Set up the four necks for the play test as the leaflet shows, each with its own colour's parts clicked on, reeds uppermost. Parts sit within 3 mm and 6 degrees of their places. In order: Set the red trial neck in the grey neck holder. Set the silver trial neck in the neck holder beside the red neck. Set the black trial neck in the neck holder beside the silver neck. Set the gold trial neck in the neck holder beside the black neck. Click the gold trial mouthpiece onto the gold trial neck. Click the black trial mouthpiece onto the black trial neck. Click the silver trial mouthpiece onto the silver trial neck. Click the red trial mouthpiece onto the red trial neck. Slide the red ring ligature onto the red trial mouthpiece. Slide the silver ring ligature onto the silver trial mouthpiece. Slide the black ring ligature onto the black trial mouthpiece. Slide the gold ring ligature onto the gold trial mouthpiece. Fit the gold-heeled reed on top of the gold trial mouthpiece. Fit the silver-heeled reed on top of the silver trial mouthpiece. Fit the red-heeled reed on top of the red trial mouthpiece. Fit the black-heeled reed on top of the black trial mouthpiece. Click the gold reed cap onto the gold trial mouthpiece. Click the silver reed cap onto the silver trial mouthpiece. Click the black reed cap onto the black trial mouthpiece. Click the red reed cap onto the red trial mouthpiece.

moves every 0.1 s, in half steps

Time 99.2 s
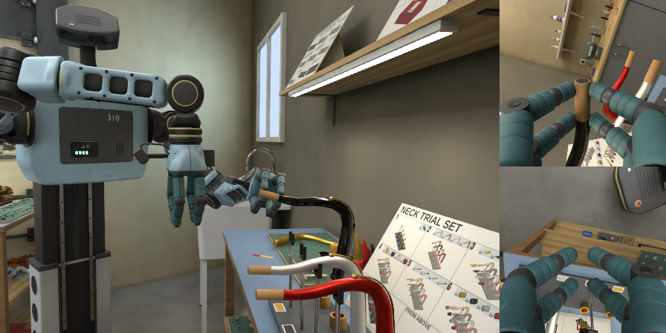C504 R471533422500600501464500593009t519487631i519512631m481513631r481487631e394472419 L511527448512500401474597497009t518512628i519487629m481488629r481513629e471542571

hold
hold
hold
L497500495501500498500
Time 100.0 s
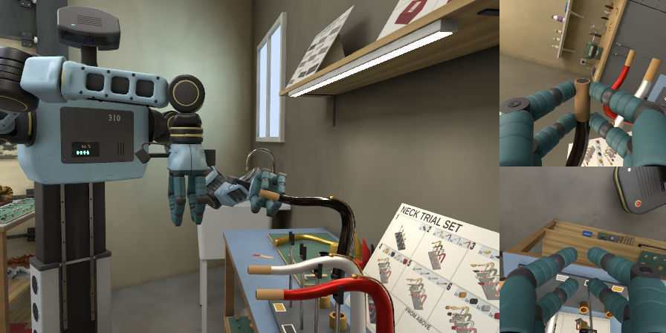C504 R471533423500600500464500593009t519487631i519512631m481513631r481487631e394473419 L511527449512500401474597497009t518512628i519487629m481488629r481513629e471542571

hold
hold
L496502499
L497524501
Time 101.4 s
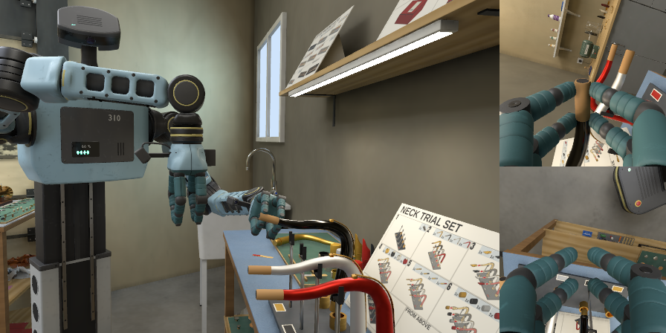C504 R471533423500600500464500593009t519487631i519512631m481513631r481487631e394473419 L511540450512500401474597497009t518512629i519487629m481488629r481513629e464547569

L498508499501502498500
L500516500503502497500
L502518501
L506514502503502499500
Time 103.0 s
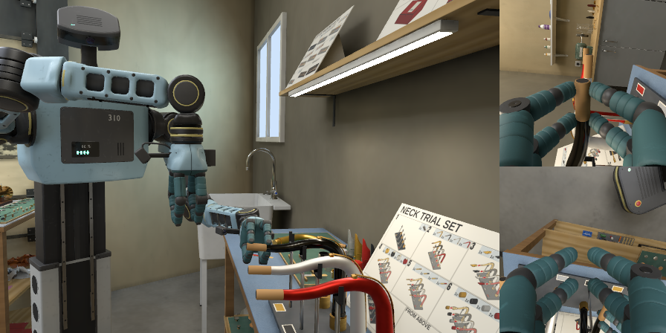C504 R471533423500600500464500593009t519487631i519512631m481513631r481487631e394473419 L505555449510501401492600501009t518512629i519487629m481488629r481513629e453553565

L485518500
hold
L498502499501500498500
hold
hold
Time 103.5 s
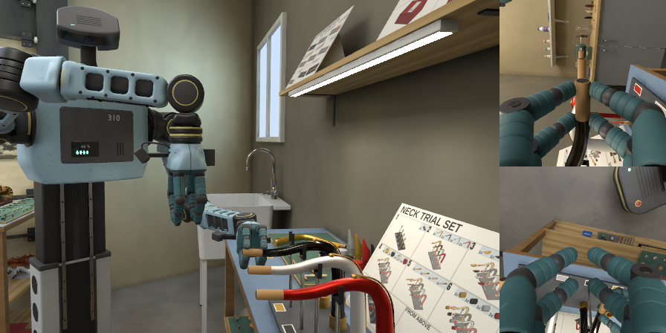C504 R471533423500600500464500593009t519487631i519512631m481513631r481487631e394473419 L503558449511502401496600501009t518512629i519487629m481487629r481513629e451553565

hold
L499498502
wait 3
L497498501
hold
hold
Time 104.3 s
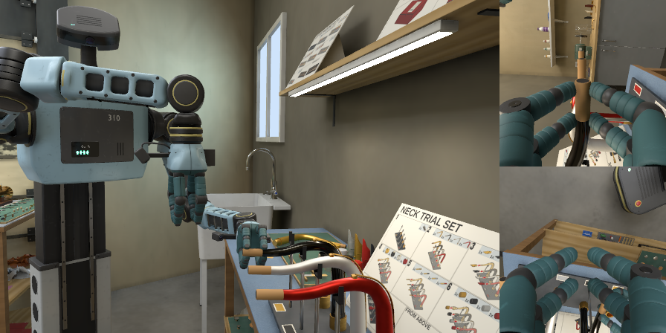C504 R471533423500600500464500593009t519487631i519512631m481513631r481487631e394473419 L503558449511502401496600501009t518512629i519487629m481487629r481513629e451553565

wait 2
Lt500489495i500520490m500522488r500477487
Lt500499499i500502499m500502499r500498499
Lt500502500i500498500m500498500r500502500
Lt500504500i500496500m500496500r500504500
Lt500504500i500496500m500496500r500504500
hold
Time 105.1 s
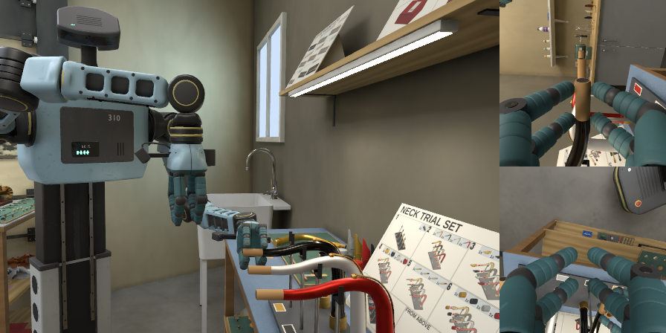C504 R471533423500600500464500593009t519487631i519512631m481513631r481487631e394473419 L503558449511502401496600501017t518516629i519484629m481484629r481517630e451553565

Lt500503501i500497501m500497501r500503501
Lt500504501i500496501m500496501r500504501
L496500511i500496501m500496501
L494500538t500503501i500496501m500496501r500503501
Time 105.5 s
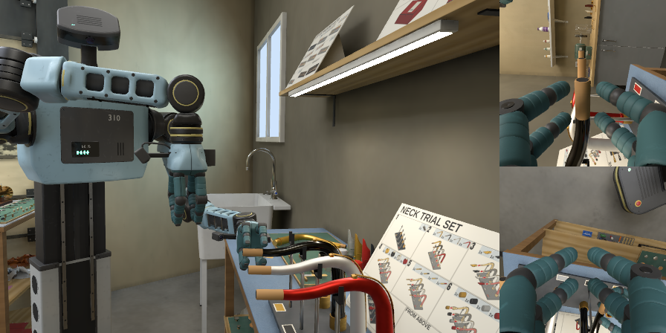C504 R471533423500600500464500593009t519487631i519512631m481513631r481487631e394473419 L503558450511502401496600501025t518521630i519479630m481479630r481521630e451553565

L494500570502500501500t500499500i500502500m500502500r500497499
L500494599507504498500t500490497i500516495m500516495r500483494
L512488619518508495500t500497500i500505499m500505499r500494499
L528482635532512491500t500488496i500519493m500519493r500481493
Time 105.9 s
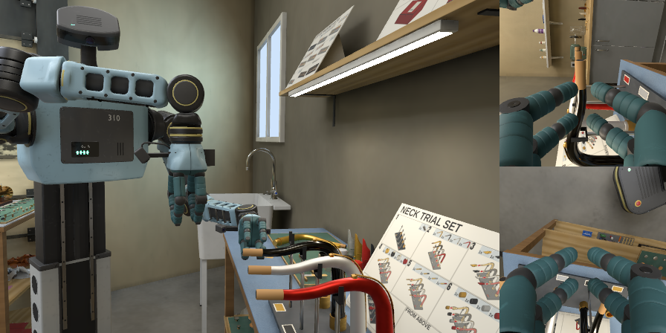C504 R471533423500600500464500593009t519487631i519512631m481513631r481487631e394473419 L503557464509506401497600506012t518515629i519488628m481488628r481512628e449550577

L541476641544516489500t500505502i500492503m500492503r500508503
L548474644548520488500t500505502e564398607
L550478644552522487500
L550486644552522487500r500507502
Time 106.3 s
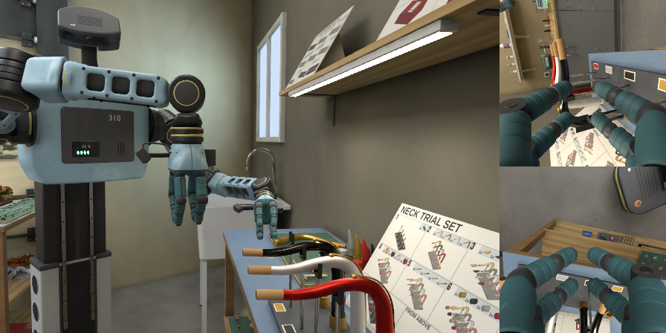C504 R471533423500600500464500593009t519487631i519512631m481513631r481487631e394473419 L512554492499536407507593536022t518520631i519481631m481481631r481518630e458534597

L550496644552520487500
L550504644552520487500
L550512644554520488500
L550518644554520488500e529438520
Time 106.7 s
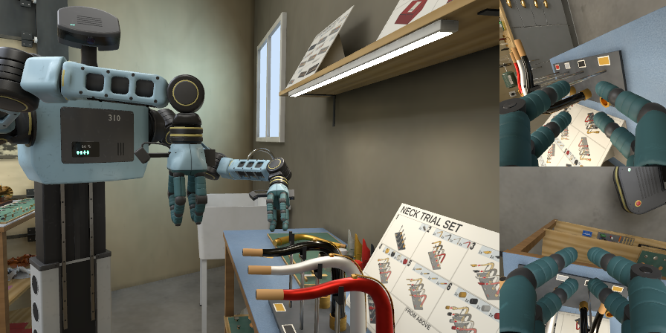C504 R471533423500600500464500593009t519487631i519512631m481513631r481487631e394473419 L521556517493563423519577561024t518520631i519480631m481480631r481520631e462522604

L551526642554520488500e531442514
L551534642552520487500e530446510
L550540640552520487500
L548544639552520487500
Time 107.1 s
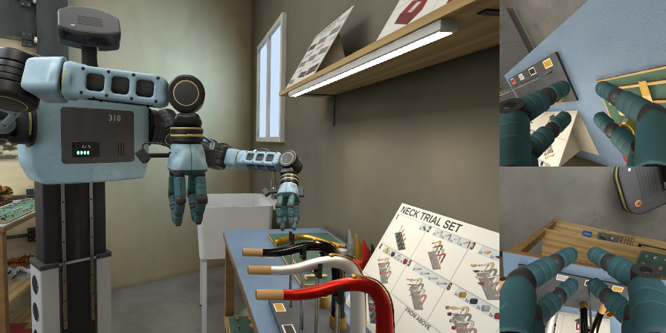C504 R471533423500600500464500593009t519487631i519512631m481513631r481487631e394473419 L530563542490584446532554578024t518520631i519480631m481480631r481520631e466513607

L546550637552520487500
L545558634552518487500
L546568632552518487500e530462491
L544572630550518487500e536462486
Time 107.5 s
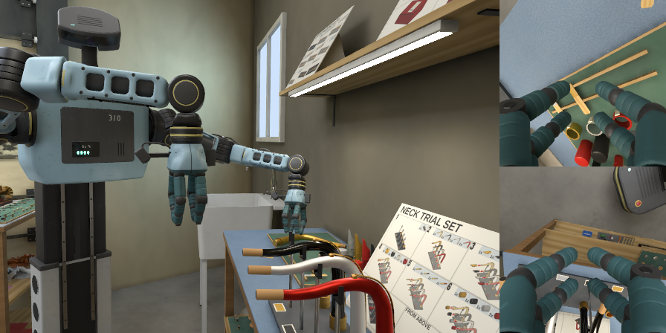C504 R471533423500600500464500593009t519487631i519512631m481513631r481487631e394473419 L538574565492596474544527586024t518520631i519480631m481480631r481520631e471508606

L542570625548516488500e537462483
L535564612544514489500
L527548586535512490500
L516528554
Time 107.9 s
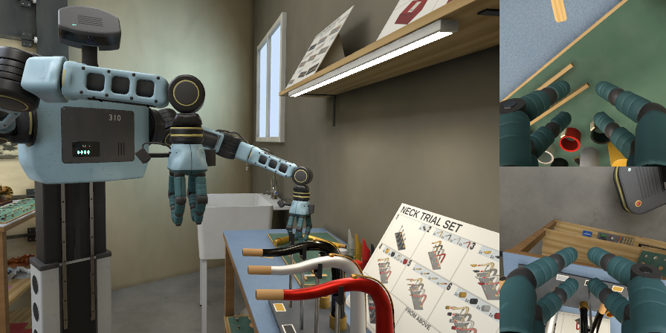C504 R471533423500600500464500593009t519487631i519512631m481513631r481487631e394473419 L544584582495600495552507585024t518520631i519480631m481480631r481520631e476502603

hold
hold
hold
hold
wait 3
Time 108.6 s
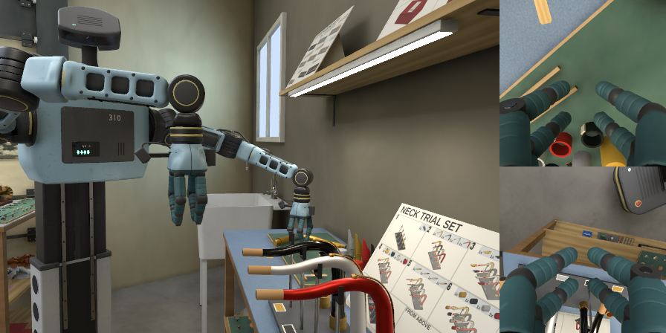C504 R471533423500600500464500593009t519487631i519512631m481513631r481487631e394473419 L545586585497600499553503585024t518520631i519480631m481480631r481520631e478502602

R496498499
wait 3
B499502499
B495509496
B488520491
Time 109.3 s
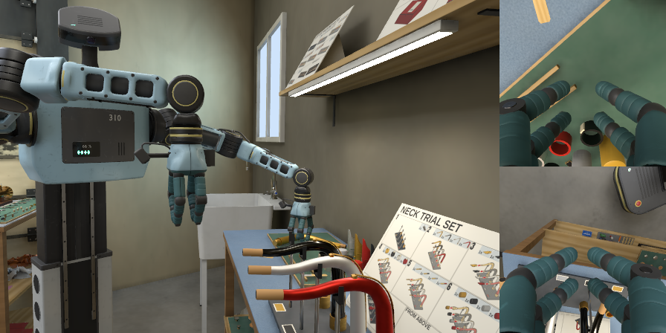C504 R471533423500600501465499594009t519487631i519512631m481513631r481487631e394473420 L546585586497600499553502584024t518520631i519480631m481480631r481520631e478502603

B482532486
B477542483
B473548480
B470552478
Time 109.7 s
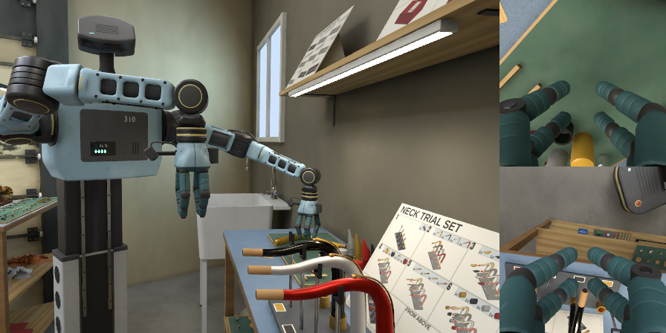C504 R471533440500600500470500595009t519487631i519512631m481513631r481487631e394472438 L555586598497600499558503582024t518520631i519480631m481480631r481520631e487502616

B470554477
B471553477
L495496496 B473548479
B476542482
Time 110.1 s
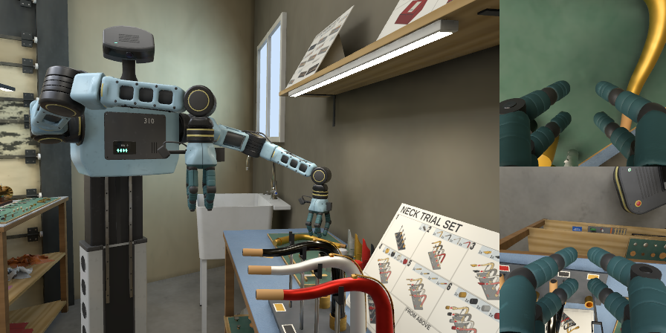C504 R473533458500600500476500597009t519487631i519512631m481513631r481487631e396473461 L567586610497600499563503578024t518520631i519480631m481480631r481520631e501502633

B481533486
B487523490
B494511495
hold
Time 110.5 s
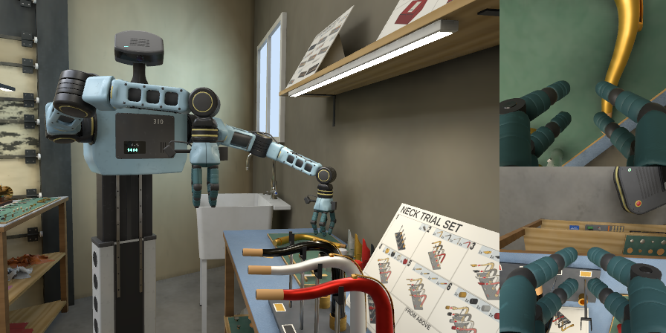C504 R474533465500600500479500598009t519487631i519512631m481513631r481487631e397473472 L572586615496600499565503576024t518520631i519480631m481480631r481520631e507502641

hold
hold
hold
hold
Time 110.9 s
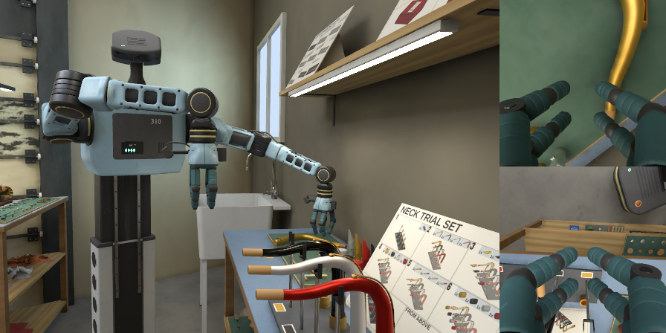C504 R473533464500600500479500598009t519487631i519512631m481513631r481487631e397473472 L571586613497600500565502576024t518520631i519480631m481480631r481520631e507502641

hold
hold
hold
hold
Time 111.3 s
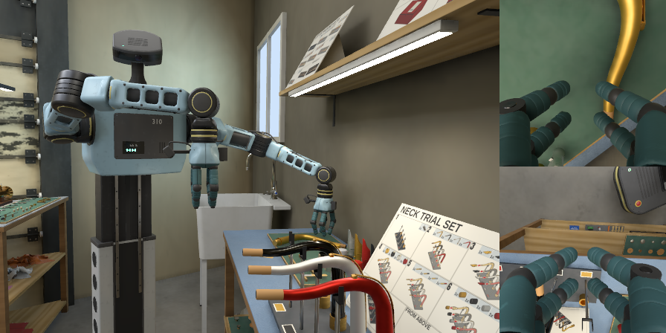C504 R474533464500600500479500598009t519487631i519512631m481513631r481487631e397473472 L571586614497600500565503576024t518520631i519480631m481480631r481520631e507502641

hold
hold
L517496507
L537494514e531486464
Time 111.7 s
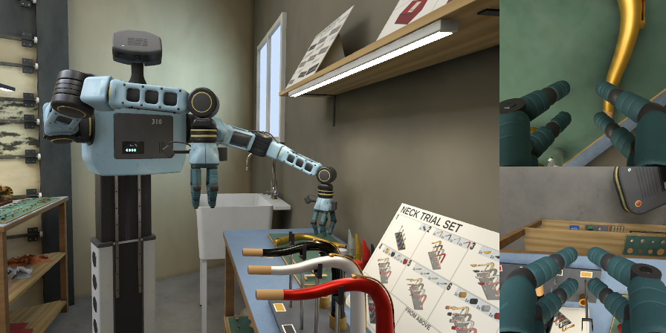C504 R473533464500600500479500598009t519487631i519512631m481513631r481487631e397473472 L573586614496600499565503576024t518520631i519480631m481480631r481520631e508501640

L551492518
L551492517
L545498510501500498500
L531502502
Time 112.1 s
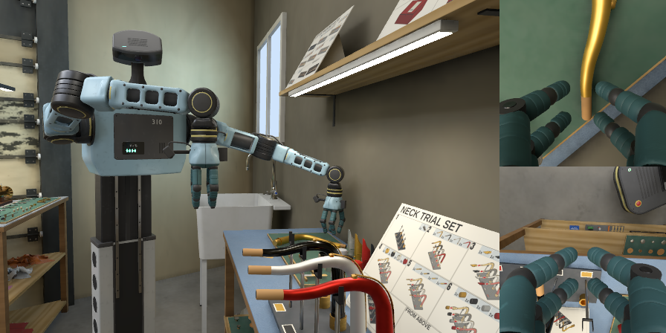C504 R474533464500600500479500598009t519487631i519512631m481513631r481487631e397473472 L581585617497600499565503576024t518520631i519480631m481480631r481520631e512505633

L515504499
hold
hold
hold
hold
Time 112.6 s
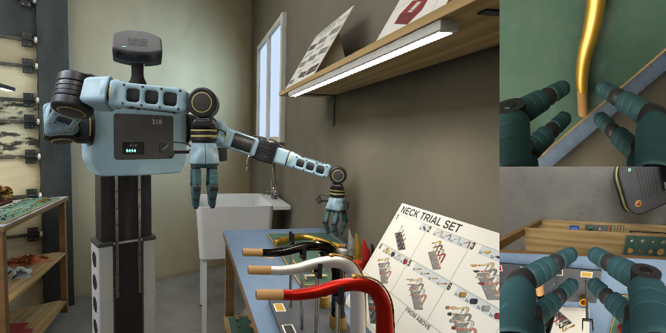C504 R473533464500600500479500598009t519487631i519512631m481513631r481487631e397473472 L584586617497600500565502576024t518520631i519480631m481480631r481520631e513509629

hold
L494514500
L494532500
L494548500
L494552500500498500500
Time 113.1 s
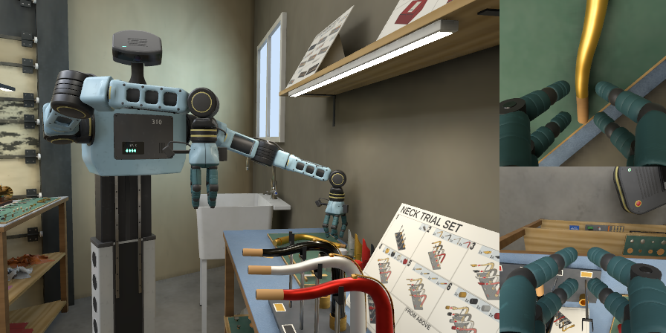C504 R473533464500600500479500598009t519487631i519512631m481513631r481487631e397473472 L584591617497600499565503576024t518520631i519480631m481480631r481520631e513512627

L492548499
L494538498
L494524500
hold
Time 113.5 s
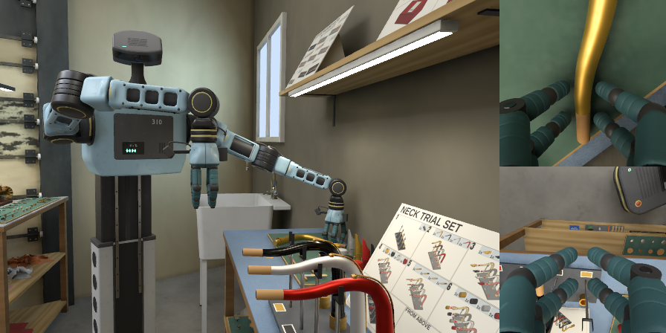C504 R474533464500600500479500598009t519487631i519512631m481513631r481487631e397473472 L583598616496600499564503577024t518520631i519480631m481480631r481520631e513516622

hold
Lt500496500i500504500m500504500r500497501
Lt500490497i500515495m500515495r500486496
Lt500480492i500529486m500529486r500472487
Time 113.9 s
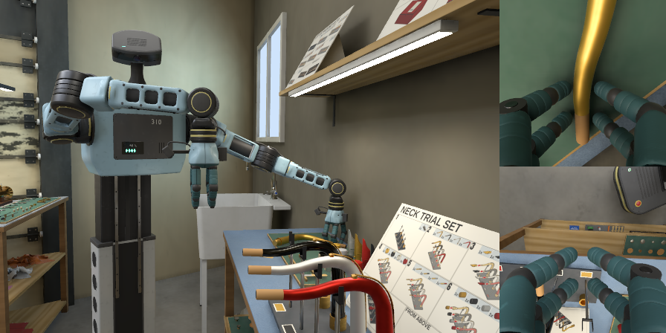C504 R473533464500600500479500598009t519487631i519512631m481513631r481487631e397473472 L584598617497600500564502577021t518519631i519481631m481481631r481519631e513516622

Lt500475486i500537476m500537476r500461476
Lt500480490i500529483m500527484r500471484
Lt500478489i500532480m500530482r500468481
Li500533479m500530481r500468480
Lt500478488m500531481
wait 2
R504500527500508500500 L492484498
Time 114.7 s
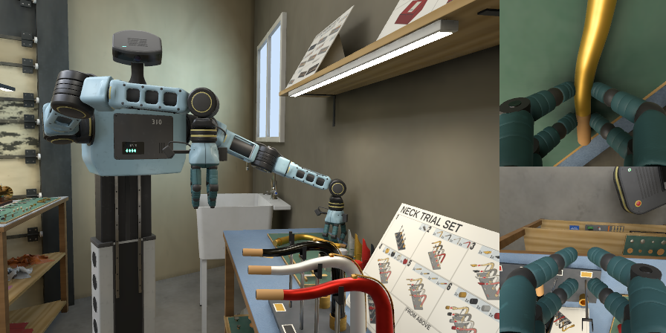C504 R473533464500600500479500598009t519487631i519512631m481513631r481487631e397473472 L584599617497600500564502577011t518514629i519487629m481488629r481514629e513516622

R512500554500516500500 L490468499
R519498578500522500500 L485448500
R518498581500524500500 L478436503
R512498561 L472434502
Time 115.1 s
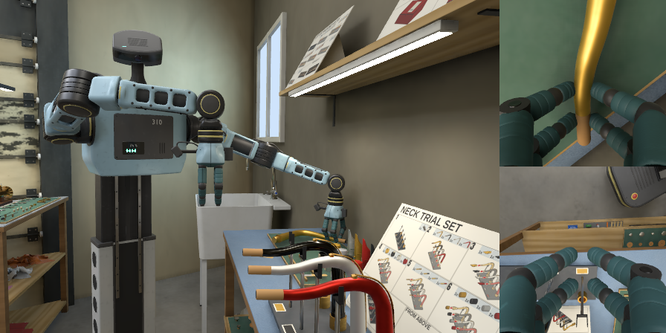C504 R477533475500600500490500599009t519487631i519512631m481513631r481487631e400471475 L582592617498600500564502577011t518514629i519487629m481488629r481513629e512511629

L471436499
R498500508501502498500 L470442497e495438534
R496500499 L468442490e487458534
L461432490499502504500
